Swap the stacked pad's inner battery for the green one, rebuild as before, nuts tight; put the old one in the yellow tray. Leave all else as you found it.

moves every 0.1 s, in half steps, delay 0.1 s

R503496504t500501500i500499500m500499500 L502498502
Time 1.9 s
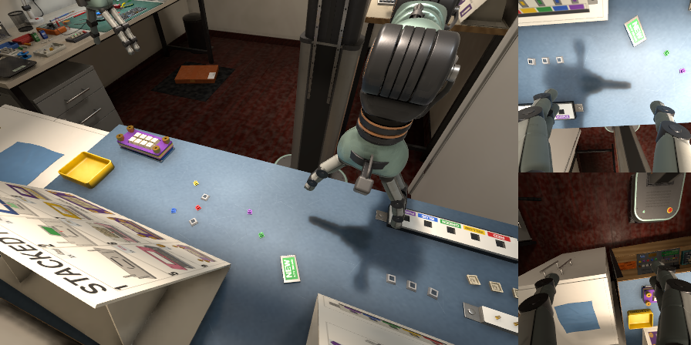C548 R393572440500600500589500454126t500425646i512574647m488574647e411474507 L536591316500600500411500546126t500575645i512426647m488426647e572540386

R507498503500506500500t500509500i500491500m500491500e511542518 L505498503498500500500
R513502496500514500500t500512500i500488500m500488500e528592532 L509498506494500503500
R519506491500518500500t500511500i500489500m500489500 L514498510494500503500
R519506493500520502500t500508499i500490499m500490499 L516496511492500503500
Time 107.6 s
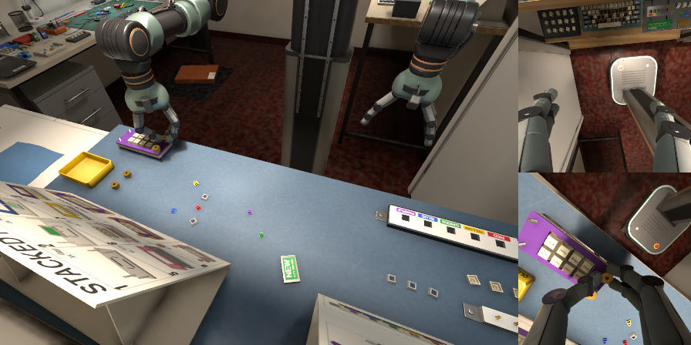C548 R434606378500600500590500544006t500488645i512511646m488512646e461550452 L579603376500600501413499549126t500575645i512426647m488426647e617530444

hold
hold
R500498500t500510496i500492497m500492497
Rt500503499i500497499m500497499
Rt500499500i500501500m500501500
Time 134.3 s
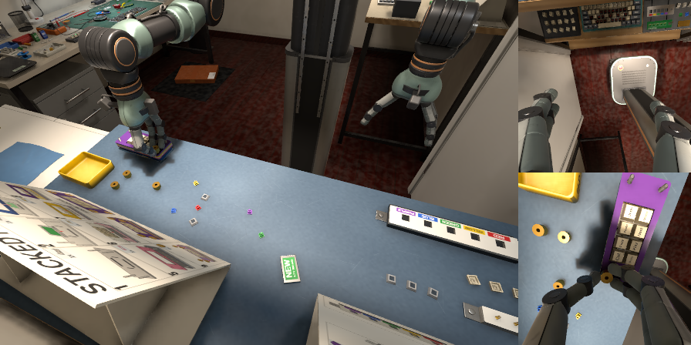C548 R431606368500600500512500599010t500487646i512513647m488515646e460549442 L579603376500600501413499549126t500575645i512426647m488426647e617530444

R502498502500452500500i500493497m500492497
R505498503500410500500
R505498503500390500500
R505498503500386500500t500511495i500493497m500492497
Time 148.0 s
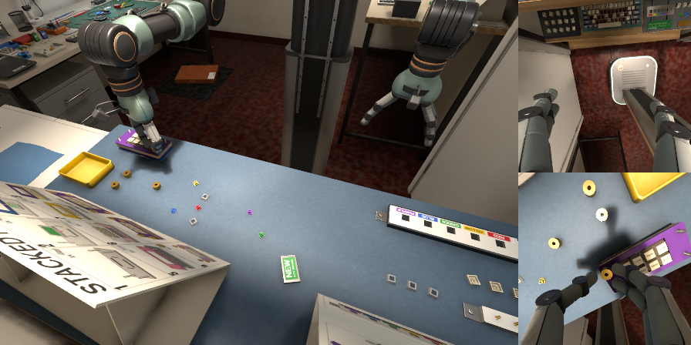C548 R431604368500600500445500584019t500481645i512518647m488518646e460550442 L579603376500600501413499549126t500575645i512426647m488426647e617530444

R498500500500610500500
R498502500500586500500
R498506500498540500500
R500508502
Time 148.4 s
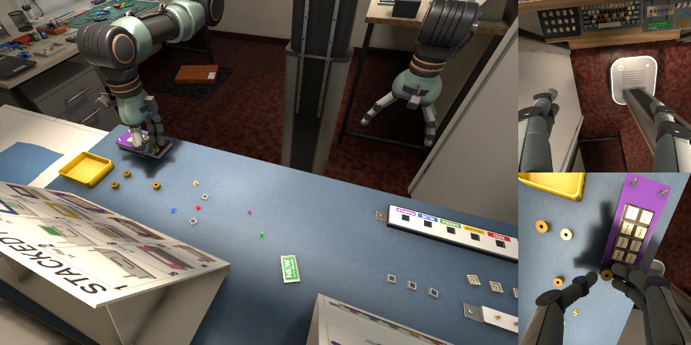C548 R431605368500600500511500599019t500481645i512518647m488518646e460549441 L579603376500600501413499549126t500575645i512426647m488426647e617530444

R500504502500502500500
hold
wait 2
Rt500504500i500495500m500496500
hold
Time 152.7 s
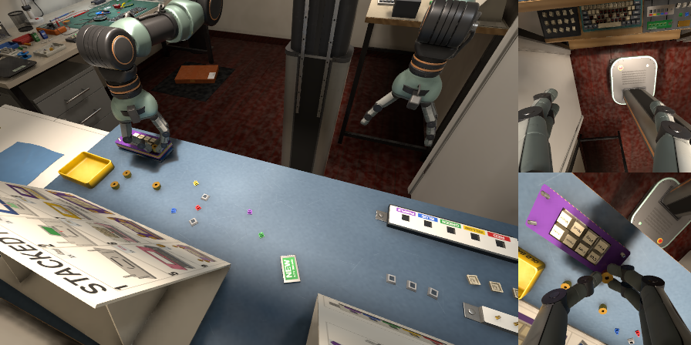C548 R430606369500600500595500531006t500488644i512512646m488512646e459549442 L579603376500600501413499549126t500575645i512426647m488426647e617530444

R500488500
R500490502
R500492502
hold
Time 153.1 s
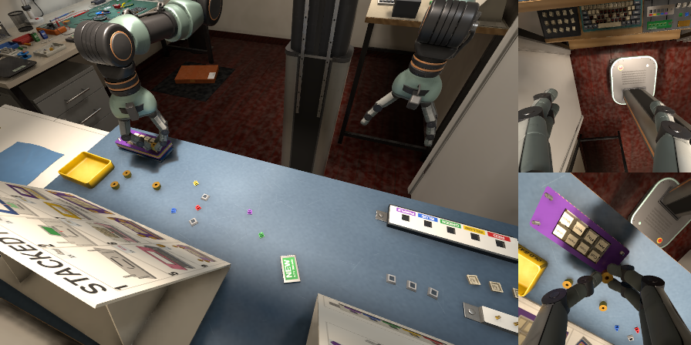C548 R430604368500600500595500531006t500488644i512512646m488512646e458549442 L579603376500600501413499549126t500575645i512426647m488426647e617530444

hold
hold
R500490500
R500480500
R501476492500506500500
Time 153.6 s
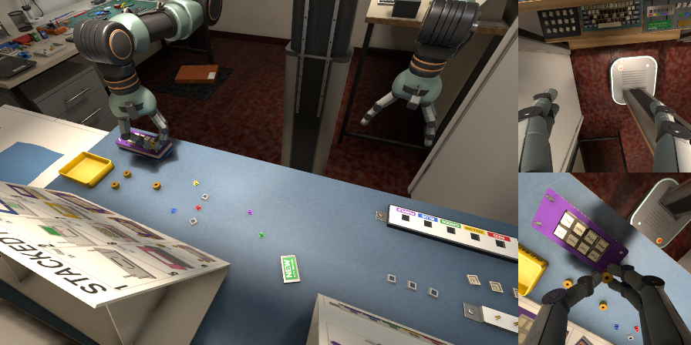C548 R430603368500600500595500531006t500488644i512512646m488512646e458549442 L579603376500600501413499549126t500575645i512426647m488426647e617530444

R502478479500516500500
R503486457500530500500
R503496437500542500500
R505498414500558500500
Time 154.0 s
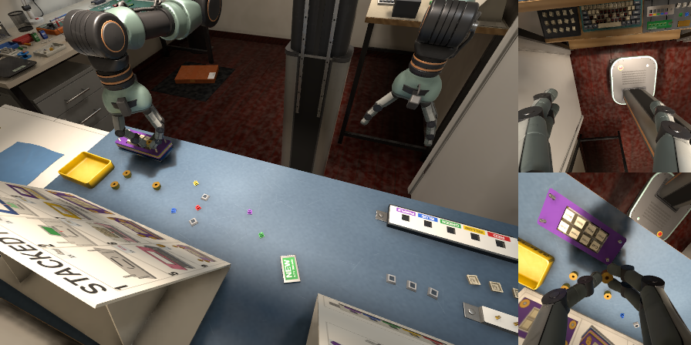C548 R430599363500600500598500519006t500488644i512512646m488512646e459549437 L579602376500600501413499549126t500575645i512426647m488426647e617530444

R505498402500566500500
R503498412500560500500
R503502437500546502500
R503512459498532502500
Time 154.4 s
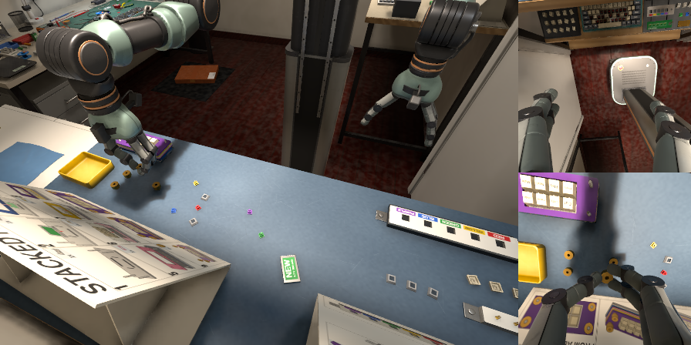C548 R431599344501600501597499475006t500488644i512512646m488512646e460544417 L579603376500600501413499549126t500575645i512426647m488426647e617530444

R502524477498518500500
R499544492
R500560498
R500552502
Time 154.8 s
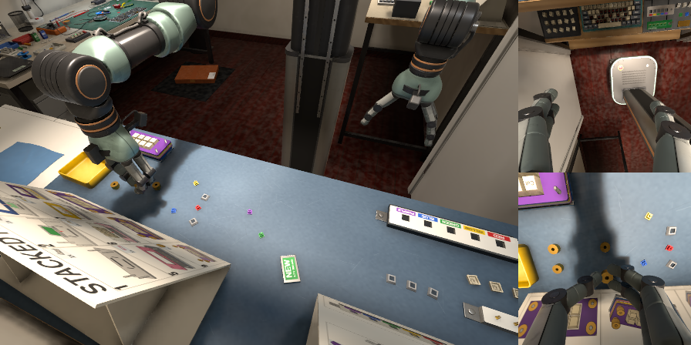C548 R431605337500600501591500459006t500488644i512512646m488512646e460541411 L579603376500600501413499549126t500575645i512426647m488426647e617530444

R500532502
R500514502
hold
hold
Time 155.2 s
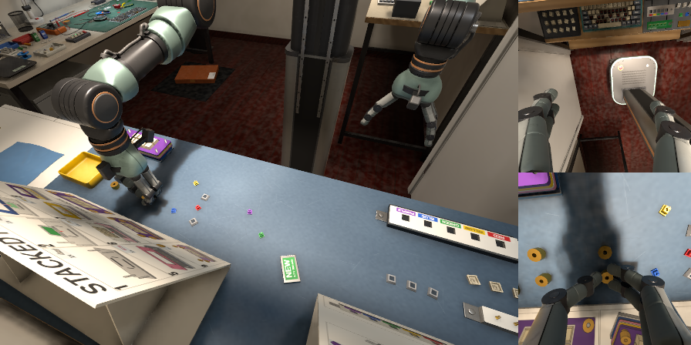C548 R431614337500600500591500459006t500488644i512512646m488512646e459541410 L579603376500600501413499549126t500575645i512426647m488426647e617530444

hold
Rt500509496i500492497m500493497
Rt500503499i500497499m500498499
Rt500499500i500501500m500501500
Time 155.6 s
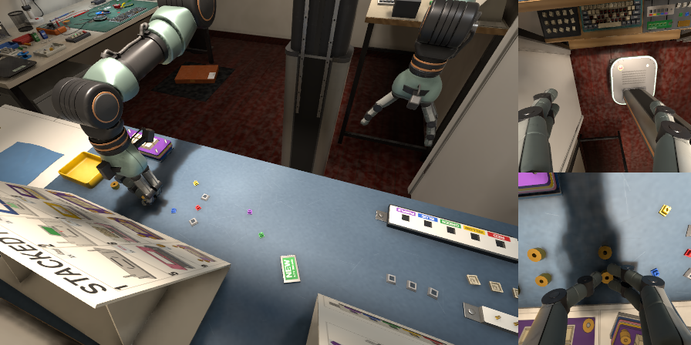C548 R431613337500600500591500459006t500488644i512512646m488512646e459541410 L579603376500600501413499549126t500575645i512426647m488426647e617530444

Rt500498500i500502500m500502500
Rt500497500i500503500m500503500
Ri500503500m500503500
Rt500498500
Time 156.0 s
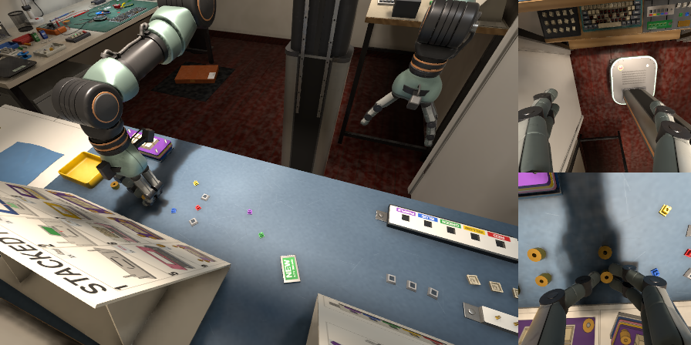C548 R431613337500600500591500459012t500485645i512514646m488514646e459541410 L579603376500600501413499549126t500575645i512426647m488426647e617530444

Rt500498500i500503500m500502500
Rt500498500m500502500
Rt500498501
Rt500498501
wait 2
R500484502t500491500i500508500m500509501
R500468502t500483500i500517500m500517501
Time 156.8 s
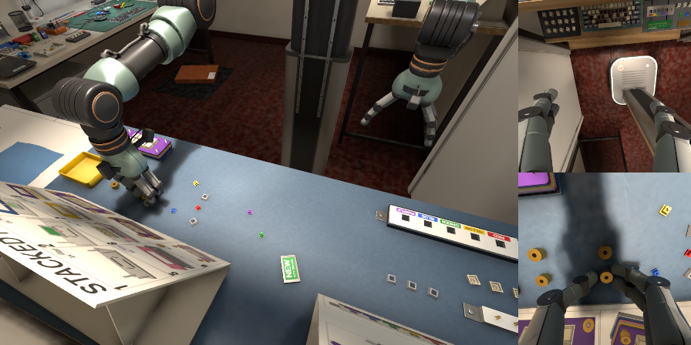C548 R431613337500600500591500459019t500481646i512518647m488517646e459541410 L579603376500600501413499549126t500575645i512426647m488426647e617530444

R500458502t500476500i500524500m500524500
R501454504500502500500t500482500
R498458513500510500500
R494466523500522500500
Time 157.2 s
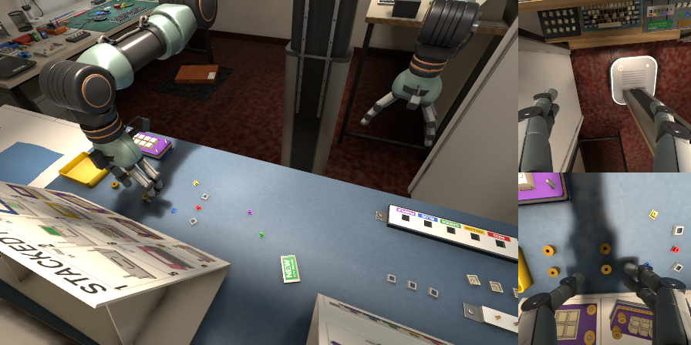C548 R431605337500600500591500459061t500460646i512538647m488538647e460541411 L579603376500600501413499549126t500575645i512426647m488426647e617530444

R487480543500542500500
R482492560500562498500
R477500577498578498500
R475500586498588500500
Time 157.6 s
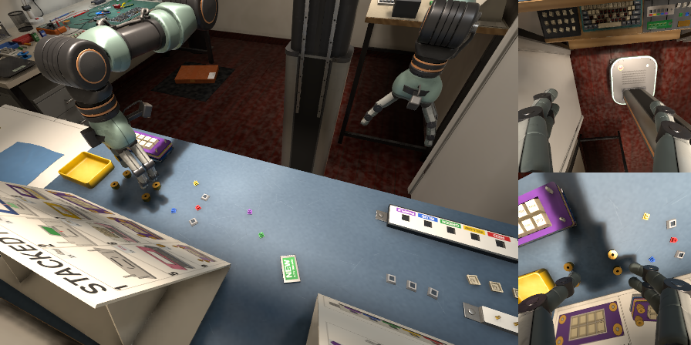C548 R429601346500600500574500433069t500457646i512542647m488542646e458545420 L579603376500600501413499549126t500575645i512426647m488426647e617530444

R474500592500596498500
R473498590500596498500
R473498590500594500500
R477500579500582500500
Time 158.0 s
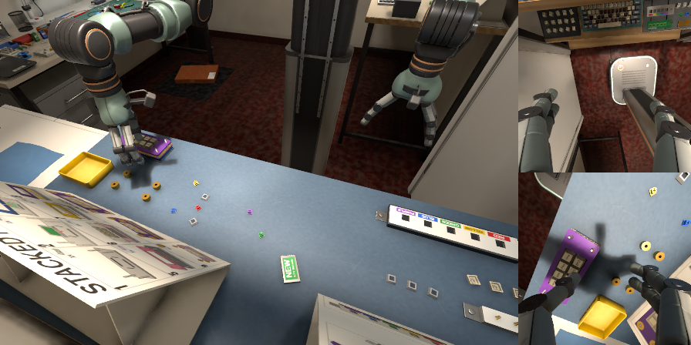C548 R423601365500600499513499401069t500457646i512542647m488542646e452548439 L579603376500600501413499549126t500575645i512426647m488426647e617530444

R484504560500562498500
R492506536500538498500
R495504517500520500500
hold
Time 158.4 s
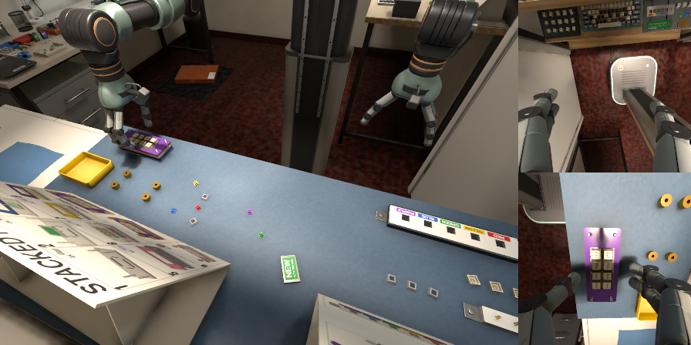C548 R419602378500600498466498406069t500457646i512542647m488542646e446546454 L579602377500600501413499549126t500575645i512426647m488426647e617530444

hold
R502498500500500500500
hold
hold
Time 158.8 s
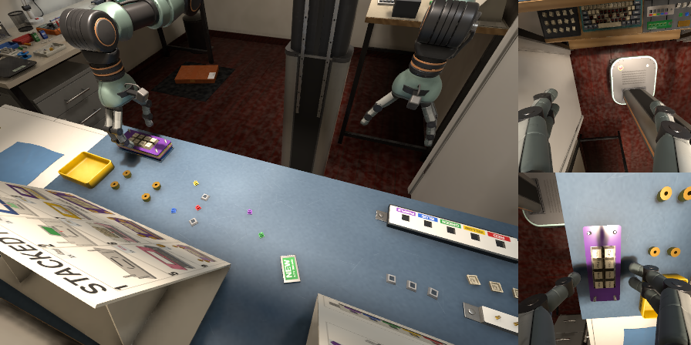C548 R419602379499600498463498407069t500457646i512542647m488542646e445546454 L579603376500600501413499549126t500575645i512426647m488426647e617530444

hold
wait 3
R500524502500502500500
R500548502
R502546502
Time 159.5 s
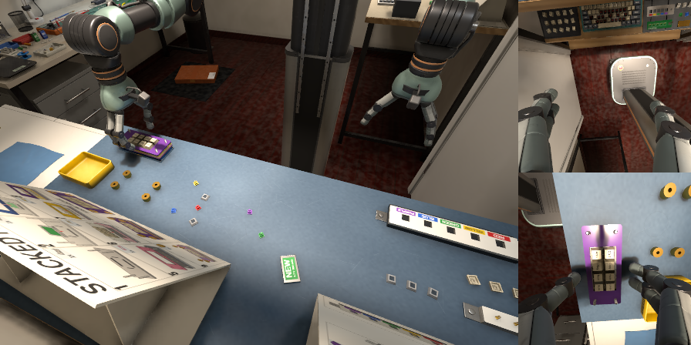C548 R418606379500600499463499407069t500457646i512542647m488542646e446546454 L579603376500600501413499549126t500575645i512426647m488426647e617530444

R500532502
R500518502
hold
hold
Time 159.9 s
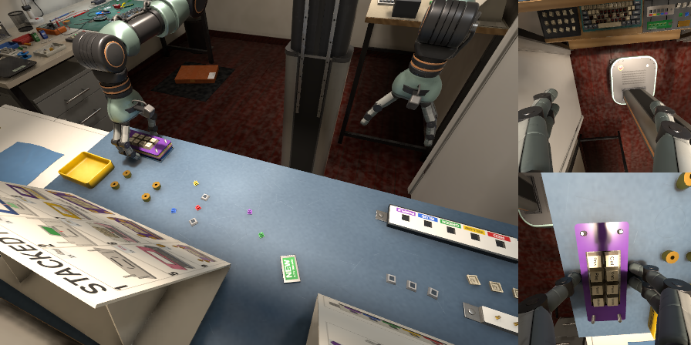C548 R419612379500600499463498407069t500457646i512542647m488542646e448547453 L579603376500600501413499549126t500575645i512426647m488426647e617530444

hold
Rt500505500i500495500m500495500
hold
Ri500495500m500495500
Rt500505500i500495500m500495500
Rt500505500i500495500m500495500
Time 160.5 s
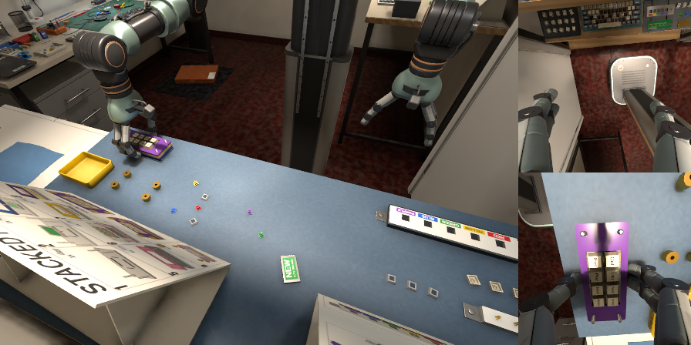C548 R419612379500600498463498407061t500461646i512538647m488538646e448547453 L579603376500600501413499549126t500575645i512426647m488426647e617530444

Rt500505500i500495500m500495500
Rt500501499i500499500m500500501
Rt500506499i500496500m500497500
Rt500511498i500493499m500493499
Rt500515497i500490498m500489498
Ri500489498
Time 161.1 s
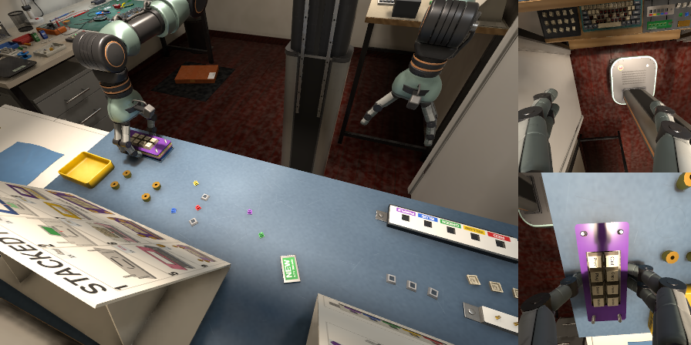C548 R419612379499600498463498407054t500465646i512535647m488535647e448547453 L579603376500600501413499549126t500575645i512426647m488426647e617530444

Rt500514497i500488498m500488498
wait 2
R500496500
R500492500
R500488500
R502488500
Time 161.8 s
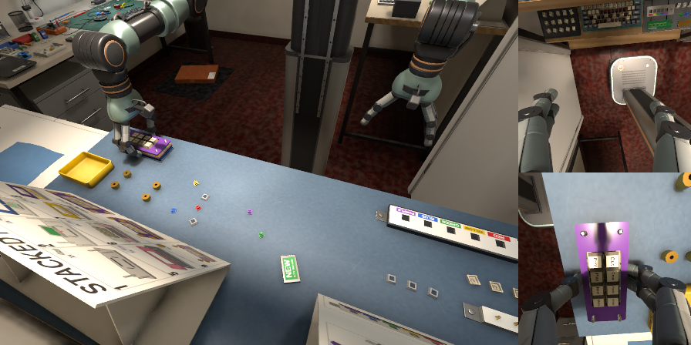C548 R418611379500600499463498407053t500465645i512535647m488535647e448547453 L579603376500600501413499549126t500575645i512426647m488426647e617530444

R502488500
R500488502
R500486502
R500486500
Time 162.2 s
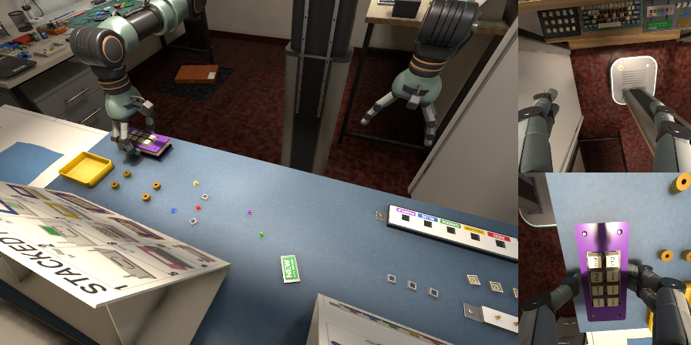C548 R419609379500600498463498407053t500465645i512535647m488535647e448546454 L579602376500600501413499549126t500575645i512426647m488426647e617530444

R500488500
R500488500
R500488502
R500488502
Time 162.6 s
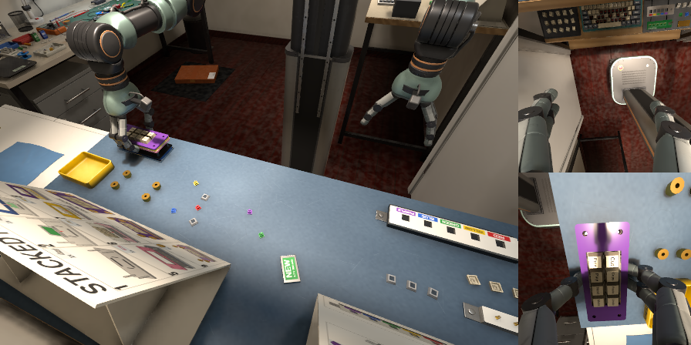C548 R419607379500600498463498407053t500465645i512535647m488535647e447546454 L579602376500600501413499549126t500575645i512426647m488426647e617530444

R502490500
R502494500
hold
hold
